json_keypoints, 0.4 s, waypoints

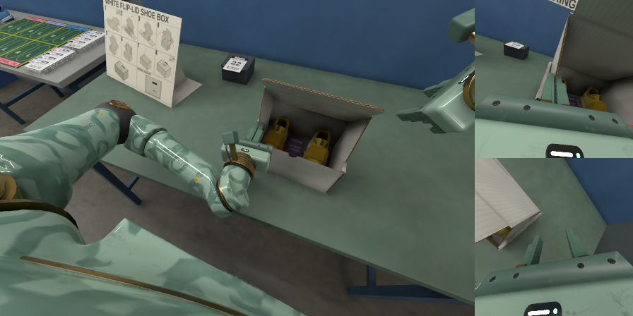R 555 -157 274, 68 11 -73, 69 -44 58, 47. L 496 126 144, 100 6 -4, 6 -100 7, 2. Base. Head 25 55. Camera 156 30 502, 52 24 -82, 42 -91 0
{"right": {"points": [473.5, -169.7, 361.1, 531.7, -142.2, 254.4, 577.8, -171.9, 293.0]}, "left": {"points": [375.9, 118.5, 149.4, 496.2, 114.5, 145.0, 494.9, 136.5, 143.4]}, "base": [0.0, 0.0, 0.000], "head": [0.436, 0.960]}

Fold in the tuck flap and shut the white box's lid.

{"right": {"points": [485.8, -115.4, 405.8, 518.1, -99.4, 285.4, 580.2, -116.6, 322.9]}, "left": {"points": [376.4, 118.5, 149.5, 496.7, 114.6, 144.6, 495.3, 137.2, 142.9]}, "base": [-0.1, -0.1, 0.000]}
